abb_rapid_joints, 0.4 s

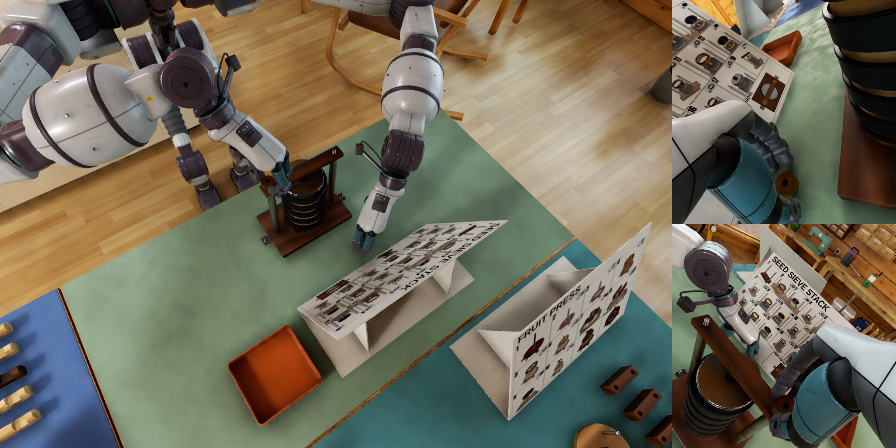R joints 129 38 -75 116 70 -81 52, 701 5 257, 0 0 -100, 90 45 0, 20, tips 21 36 153, 34 75 155, 9 78 155. L joints 123 52 -97 93 95 -44 -11, 825 204 23, -1 0 -100, -65 76 0, 42, tips 21 -27 153, 34 -88 155, 9 -89 154. Torso joints 292. Base. Camera 1147 -133 937, -37 27 -89, 51 86 5
T_ROB_R: MoveAbsJ [128.6,38.1,-75.2,116.0,70.5,-80.7,51.8], vmax, fine, tool0;
T_ROB_R: g_MoveTo 19.5;
T_ROB_R: Set_thumb [20.7,36.4,153.3];
T_ROB_R: Set_index [33.6,74.6,155.0];
T_ROB_R: Set_middle [9.2,78.0,154.9];
T_ROB_L: MoveAbsJ [122.8,52.3,-97.4,93.4,95.0,-44.2,-11.4], vmax, fine, tool0;
T_ROB_L: g_MoveTo 42.0;
T_ROB_L: Set_thumb [21.0,-26.5,153.4];
T_ROB_L: Set_index [33.8,-88.4,154.9];
T_ROB_L: Set_middle [9.0,-89.5,154.4];
Set_torso [291.9];
Set_base [0.0,0.0,0.0];

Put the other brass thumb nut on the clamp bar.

T_ROB_R: MoveAbsJ [128.6,37.5,-75.3,115.6,69.9,-81.4,53.0], vmax, fine, tool0;
T_ROB_R: g_MoveTo 22.8;
T_ROB_R: Set_thumb [21.3,34.3,153.4];
T_ROB_R: Set_index [33.5,76.2,155.1];
T_ROB_R: Set_middle [8.7,78.8,155.0];
T_ROB_L: MoveAbsJ [122.5,52.3,-97.3,93.3,94.9,-44.0,-11.5], vmax, fine, tool0;
T_ROB_L: g_MoveTo 25.4;
T_ROB_L: Set_thumb [21.8,-35.0,153.4];
T_ROB_L: Set_index [33.8,-78.1,154.9];
T_ROB_L: Set_middle [9.0,-80.9,154.4];
Set_base [-0.1,0.0,0.0];
